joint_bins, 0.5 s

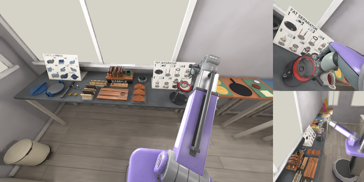R joints 22 110 96 9 -74 -14, 663 -208 298, 0 0 -100, 99 -15 0, 0, tips 15 43 122, 23 53 121, 6 51 123, -8 30 71, -17 31 63. Torso joints 662. Base. Head 5 48. Camera 35 177 780, 67 6 -74, 9 -100 0

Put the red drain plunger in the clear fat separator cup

109 124 95 123 164 138 66 128 108 129 130 144 130 128 146 129 128 130 132 127 129 131 128 128 128 128 128 128
